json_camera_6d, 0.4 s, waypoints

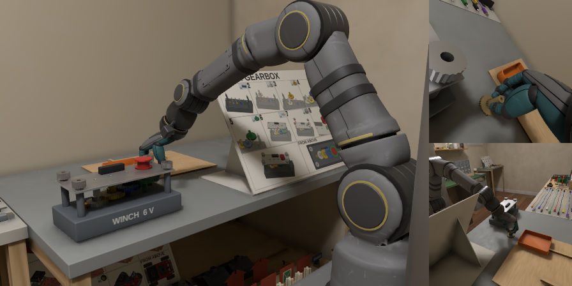R -142 76 908, 1 98 21, -85 -10 52, 6, tips 13 30 104, 20 49 105, 5 49 104. Base. Camera 290, -1 -98 -20
{"arm": {"position": [-0.142, 0.076, 0.908], "rotation": [-0.534, 0.179, -0.827, -0.846, -0.105, 0.523], "gripper": 0.006, "thumb": [0.013, 0.030, 0.104], "index": [0.020, 0.049, 0.105], "middle": [0.005, 0.049, 0.104]}, "base": [0.000, 0.000, 0.000]}

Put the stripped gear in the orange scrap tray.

{"arm": {"position": [-0.146, 0.055, 0.907], "rotation": [-0.543, 0.178, -0.821, -0.840, -0.109, 0.531], "gripper": 0.000, "thumb": [0.013, 0.035, 0.103], "index": [0.020, 0.047, 0.104], "middle": [0.005, 0.047, 0.104]}, "base": [0.000, 0.000, 0.001]}
